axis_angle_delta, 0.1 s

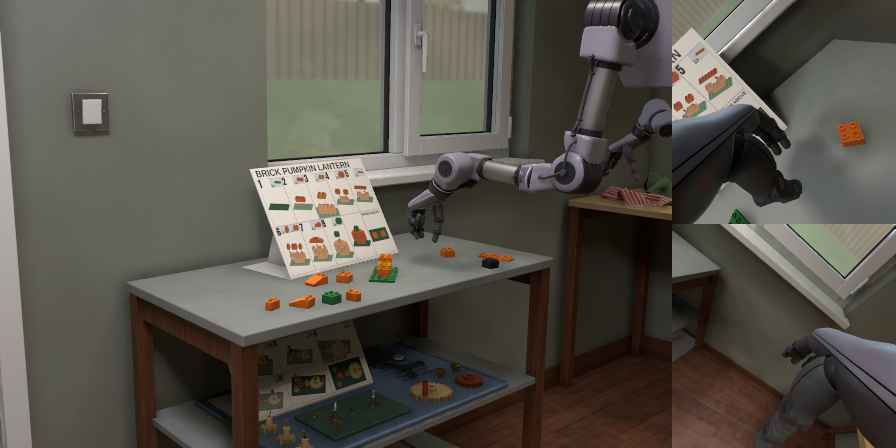R 364 -428 198, 0 0 -100, 100 0 0, 96, tips 15 -12 123, 26 105 124, 5 106 125, -16 106 122, -40 102 103. L 499 305 74, 0 1 -100, -100 5 0, 43, tips 14 -17 125, 23 -75 125, 5 -75 125, -11 -40 66, -27 -38 59. Base. Camera -871 1781 477, 75 -63 -18, -64 -77 0

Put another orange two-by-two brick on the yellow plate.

right position: 0.0 0.0 0.0
left position: 0.4 -3.9 -0.4; rotation: -0.04 0.03 -1.00 9.5; gripper: 4.3; thumb: 0.0 0.0 0.0; index: 0.0 0.0 0.0; middle: 0.0 0.0 0.0; ring: 0.0 0.0 0.0; little: 0.0 0.0 0.0
base: 0.0 0.0 0.0
